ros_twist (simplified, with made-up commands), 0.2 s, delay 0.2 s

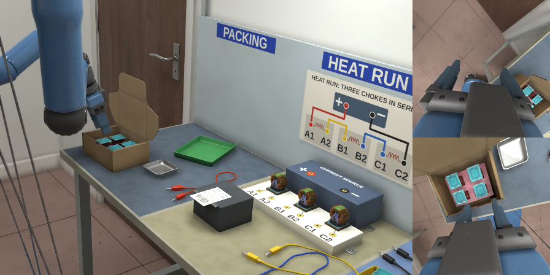R 402 12 134, 32 -12 -94, -35 -94 0, 48. L 506 301 174, 32 12 -94, 34 -94 0, 94. Base. Camera -627 -1120 719, 75 54 -37, 60 -80 5

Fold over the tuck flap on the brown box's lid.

right_twist: {linear: {x: 0.000, y: 0.000, z: 0.000}, angular: {x: 0.00, y: 0.00, z: 0.00}}
right_gripper: {position: 0.048}
left_twist: {linear: {x: 0.000, y: 0.000, z: 0.000}, angular: {x: 0.00, y: 0.00, z: 0.00}}
left_gripper: {position: 0.094}
cmd_vel: {linear: {x: -0.073, y: 0.197}, angular: {z: -0.40}}
